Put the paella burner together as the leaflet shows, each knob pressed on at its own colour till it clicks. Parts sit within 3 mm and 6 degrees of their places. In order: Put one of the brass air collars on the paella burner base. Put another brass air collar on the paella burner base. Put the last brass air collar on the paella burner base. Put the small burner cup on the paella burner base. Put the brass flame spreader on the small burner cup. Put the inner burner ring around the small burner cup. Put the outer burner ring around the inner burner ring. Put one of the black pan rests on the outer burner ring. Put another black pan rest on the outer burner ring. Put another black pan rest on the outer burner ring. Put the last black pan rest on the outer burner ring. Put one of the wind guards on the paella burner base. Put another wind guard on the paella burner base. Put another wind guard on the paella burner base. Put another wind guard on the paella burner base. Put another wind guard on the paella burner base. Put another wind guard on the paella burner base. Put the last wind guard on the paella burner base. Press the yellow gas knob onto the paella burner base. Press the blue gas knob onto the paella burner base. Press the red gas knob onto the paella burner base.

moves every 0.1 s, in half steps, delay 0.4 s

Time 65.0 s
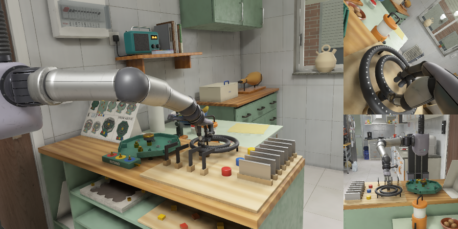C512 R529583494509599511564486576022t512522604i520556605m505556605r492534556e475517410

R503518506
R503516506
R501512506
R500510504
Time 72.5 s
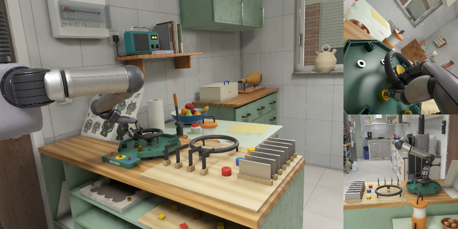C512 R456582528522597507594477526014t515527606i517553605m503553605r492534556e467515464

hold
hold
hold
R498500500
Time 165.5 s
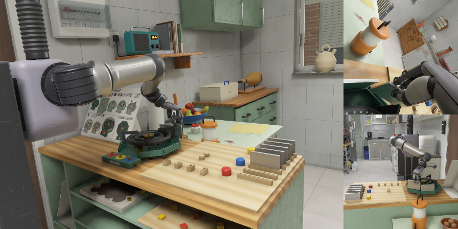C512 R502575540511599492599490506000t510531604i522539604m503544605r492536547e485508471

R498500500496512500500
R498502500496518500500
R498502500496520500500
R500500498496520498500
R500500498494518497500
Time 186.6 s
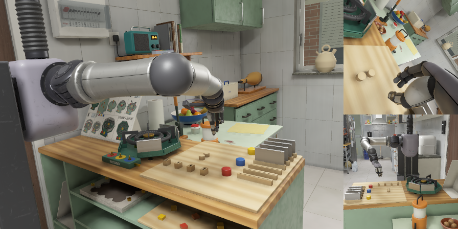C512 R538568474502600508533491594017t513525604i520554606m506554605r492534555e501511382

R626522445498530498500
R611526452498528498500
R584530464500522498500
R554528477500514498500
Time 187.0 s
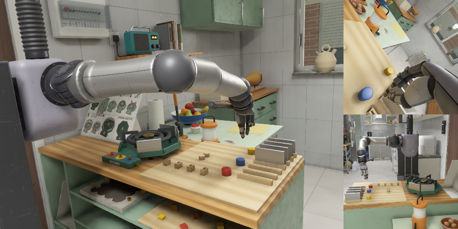C512 R562570463503600508550491586017t513525604i520554606m506554605r492534555e502509385

R527520488500508498500
hold
hold
R498500500
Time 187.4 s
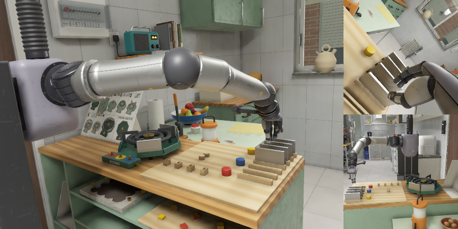C512 R580574456505600507563492578017t513525604i520554606m506554605r492534555e506508394

hold
hold
R496504502
R496512502498498500500
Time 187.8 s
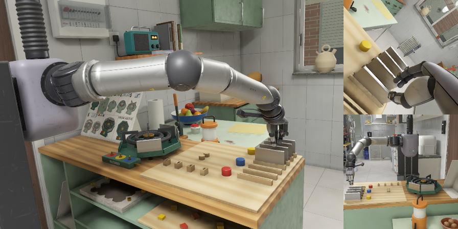C512 R583576455506600507564491576017t513525604i520554606m506554605r492534555e507509396

R496524502
R496532500
R496532500
R496526500
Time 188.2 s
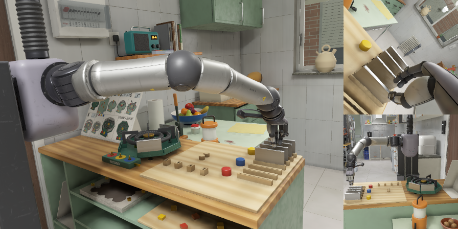C512 R582577455506600507564491576017t513525604i520554606m506554605r492534555e507510396

hold
R498506502
hold
hold
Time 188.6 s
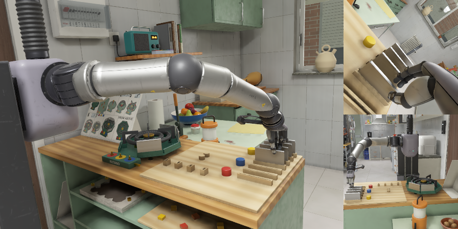C512 R582582455505600506564492577017t513525604i520554606m506554605r492534555e507511398

hold
Rt500504500i500495500m500496500
Rt500505500i500494500m500495500
Ri500494500m500495500
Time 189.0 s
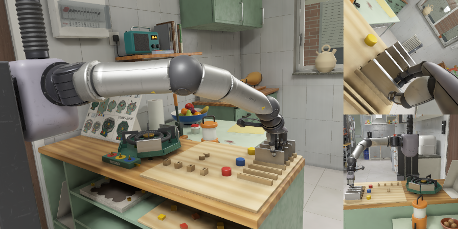C512 R582584455506600506564492577017t513525604i520554606m506554605r492534555e508512399

Rt500504500i500494500m500495500
Rt500504500i500494500m500495500
Rt500504500i500494500m500494500
R498494500t500505500m500495500
R498478500t500505498i499496498m499498498
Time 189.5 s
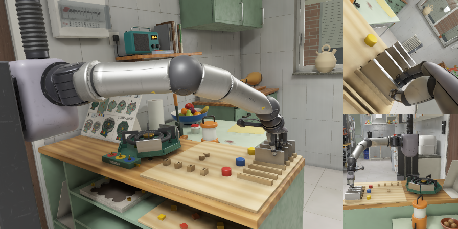C512 R582584455506600506564492577007t513529604i520548606m506549605r492534555e508512399

R496460502t501513495i498493497m499496497r500500498
R487436509t502520491i498491496m499494495e492478477
R476418520500496500500t503521491i498492496r500500497
R458410540502492500500t503522491i498491496m499493497
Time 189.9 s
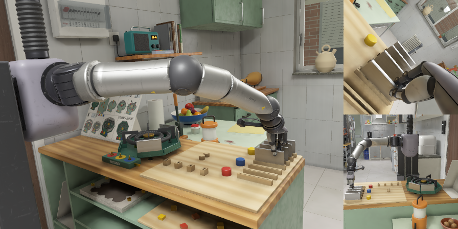C512 R582584455506600506564492577001t513530605i520544606m506544606r492534555e508512399

R438412561502488502500m499492497r500500498
R418422581502482502500r500500498
R405432596500480502500t505521491i497493497m500491496r500500498
R398446603500478502500e499472510
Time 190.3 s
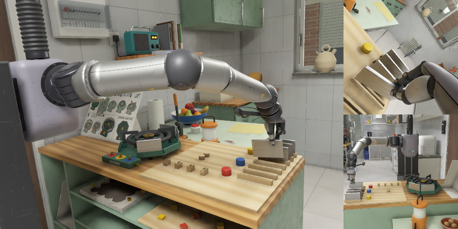C512 R580573456506600506563492577000t511532604i520541605m505544604r492534553e507509396

R392458608502478502500r500500498
R389470610502476502500
R389478612502476502500
R387486612502476504500t506522491r500501499
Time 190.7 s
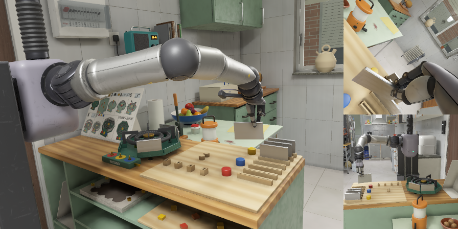C512 R567561470504600508555491583000t511531604i520540605m504544605r492534550e505503393

R387492614502476504500e508470567
R387496614502476504500
R387500612502476502500
R387498614502476502500m500493496r500501499
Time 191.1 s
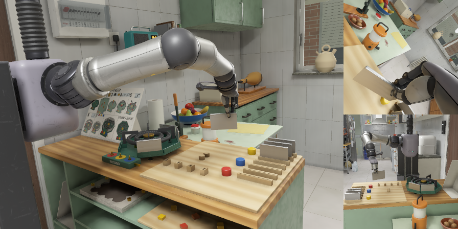C512 R549556488502600508544492590000t511531604i520540605m504543605r492534549e505498398

R387498612502476502500
R387498614502476504500e491488598
R387498612502476504500e487496599
R387500612502476504500e482504603
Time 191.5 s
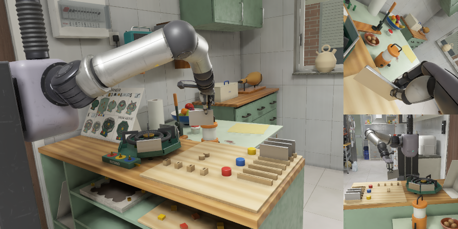C512 R530556507499600509531492595000t511531605i520540605m504543605r492535548e506492411

R387498612502476502500e476508604
R387498614502476502500
R387498612502476502500
R392498606502478504500
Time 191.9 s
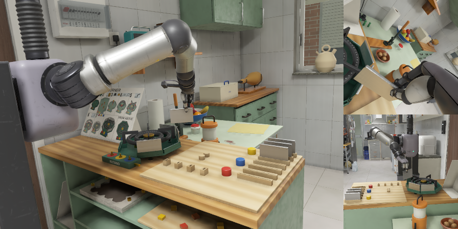C512 R511556527496599509518492598000t511531605i520540605m504543605r492536547e505489428

R398500599502478504500
R414508586502482502500
R429518572502484502500
R443530557502488500500
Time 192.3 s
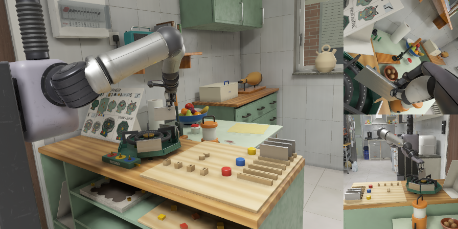C512 R493556545493599508504492600000t511531605i520541605m504543605r492536547e500490446

R454542544500490500500
R465552531500494500500
R476562522500496500500e485554527
R487564511e492550519
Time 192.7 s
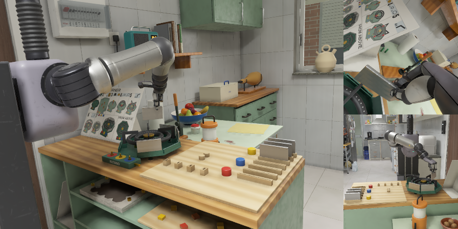C512 R479558560490599508493492599000t511531605i520541605m504543605r492536547e493496460

R493562505e495544510
R498540500e497524506
Rt506523490i497491496e500512500
hold
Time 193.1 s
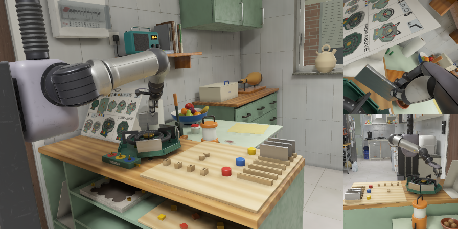C512 R473567565490599507489492599000t511531605i520541605m504543605r492536547e488503468

R498500500
hold
hold
hold
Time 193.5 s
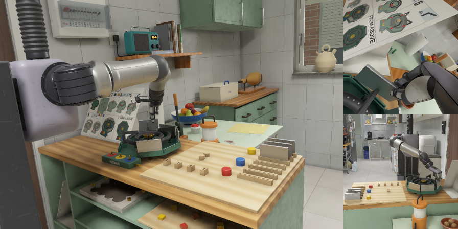C512 R473574566490599507489492599000t512531605i520541605m504543605r492536547e487509469

hold
hold
R498498496
hold
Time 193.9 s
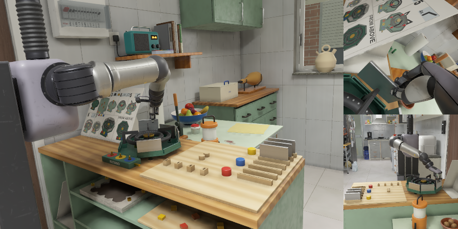C512 R473574566490599507489492599000t513532604i520543606m504543605r492536547e487509469

hold
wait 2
R496500498500502502500
R496502496498506504500
R497506494495508506500t503522490i497488495m501493497
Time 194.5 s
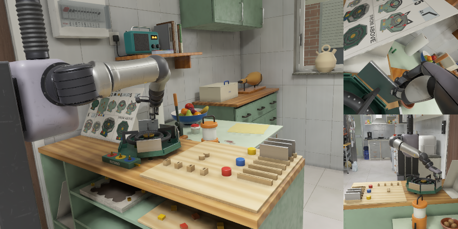C512 R473574565490599507489492599000t513532604i520543606m504543605r492536547e488509469

R497506494496508504500
R496506496
R496504498m499494497
R496504498
R498506498
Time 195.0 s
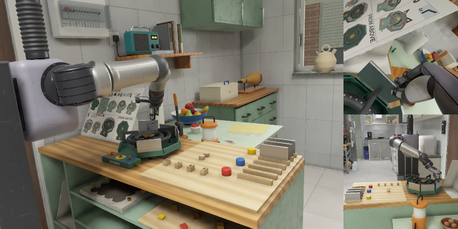C512 R473575565488599506492493599000t513533604i520542606m505543605r492536547e488509469

R498508500
R502508500i496488494m500492496
R504506500
R498498500
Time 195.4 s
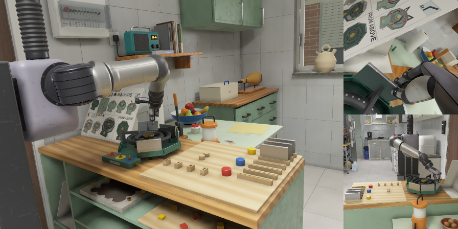C512 R473576564488599506494494600000t512533604i520542606m505544605r492536547e487509469

Ri497489495
hold
hold
Rt505521491i501490496
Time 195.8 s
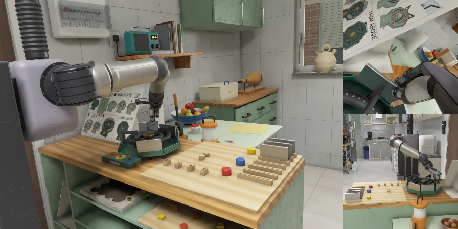C512 R473577564488599506494494600000t512533604i519542605m505544605r492536547e487510469

hold
hold
R498494500t504520491i498488495
R498488500
